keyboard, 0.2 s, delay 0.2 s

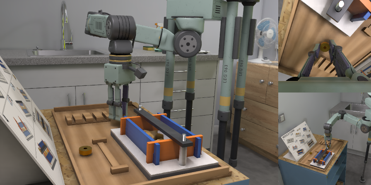R -51 248 818, 0 100 0, -58 0 -82, 27. Base. Camera 1095, 0 22 98, 100 -2 0

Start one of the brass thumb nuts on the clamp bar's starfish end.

> d19 r36 s22 q4 x10
